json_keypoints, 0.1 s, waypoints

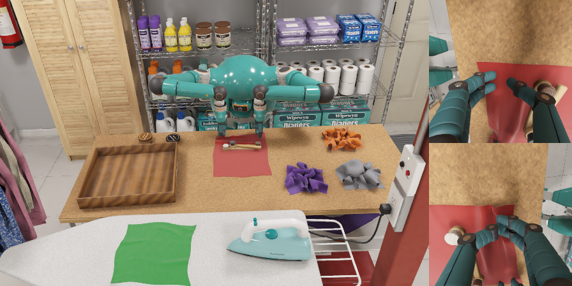R 395 -117 29, 0 -1 -100, -100 2 0, 0, tips 0 2 140, 12 1 144, -12 3 144. L 388 75 24, 0 0 -100, 100 3 0, 17, tips 0 19 145, 12 -15 146, -12 -16 146. Base. Camera 1967 -32 1102, -81 -6 -58, -4 100 -5
{"right": {"points": [395.1, -115.8, 149.3, 404.9, -117.0, 29.3, 384.9, -116.6, 29.3], "thumb": [0.0, 1.8, 140.1], "index": [11.5, 0.9, 143.6], "middle": [-11.5, 2.6, 144.2]}, "left": {"points": [388.3, 74.2, 144.4, 406.9, 75.0, 24.4, 369.9, 74.0, 24.4], "thumb": [0.0, 18.8, 145.2], "index": [11.5, -15.1, 146.0], "middle": [-11.5, -15.5, 146.3]}, "base": [0.0, 0.0, 0.000]}

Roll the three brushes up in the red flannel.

{"right": {"points": [396.0, -115.8, 151.4, 405.8, -117.2, 31.4, 385.8, -116.6, 31.4], "thumb": [0.0, 13.4, 133.7], "index": [11.5, -9.3, 138.5], "middle": [-11.5, -9.8, 137.7]}, "left": {"points": [386.8, 73.8, 144.3, 417.8, 74.7, 24.3, 355.7, 73.4, 24.3], "thumb": [0.0, 29.9, 145.4], "index": [11.5, -29.4, 146.4], "middle": [-11.5, -29.3, 146.7]}, "base": [0.1, -0.1, 0.000]}
